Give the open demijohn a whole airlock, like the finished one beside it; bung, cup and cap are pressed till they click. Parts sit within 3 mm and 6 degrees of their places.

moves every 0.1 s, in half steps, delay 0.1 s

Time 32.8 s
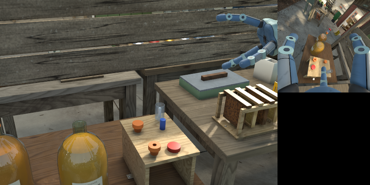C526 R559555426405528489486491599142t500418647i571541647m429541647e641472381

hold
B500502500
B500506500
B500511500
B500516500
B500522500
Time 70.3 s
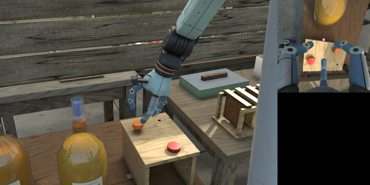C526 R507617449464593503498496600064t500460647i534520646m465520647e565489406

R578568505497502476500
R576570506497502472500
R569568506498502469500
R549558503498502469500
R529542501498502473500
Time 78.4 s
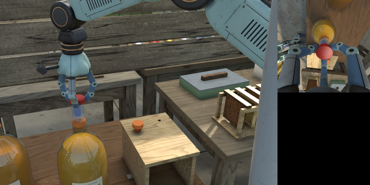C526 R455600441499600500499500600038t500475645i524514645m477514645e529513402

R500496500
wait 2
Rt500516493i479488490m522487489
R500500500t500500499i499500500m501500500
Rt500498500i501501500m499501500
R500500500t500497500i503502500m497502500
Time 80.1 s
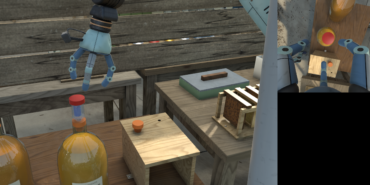C526 R465584442473594481496518598089t500447646i546526646m454526646e547498404

R540478509478500529500
R540478509478500529500
R539478507480500528500
R539480507480498528500
R536482506480498526500
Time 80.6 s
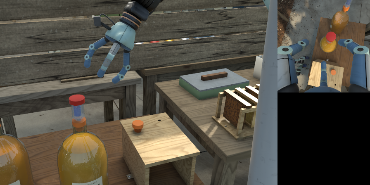C526 R475578444449578465489535593089t500447646i546526646m454526646e559492407

R529484506485500521500
R515490502491500512500
R504498500496500505500
hold
hold
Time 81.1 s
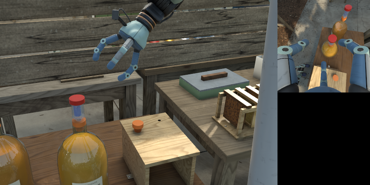C526 R480574445439567457484542589089t500447646i546526646m454526646e564492410

hold
hold
R500500500
hold
hold
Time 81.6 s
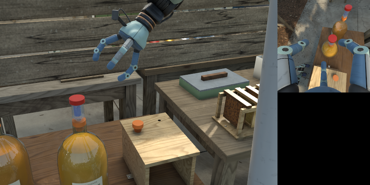C526 R480574445439567457484542589089t500447646i546526646m454526646e564492410

hold
hold
hold
hold
hold
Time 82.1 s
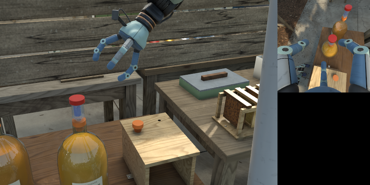C526 R480574445439567457484542589089t500447646i546526646m454526646e564492410

done
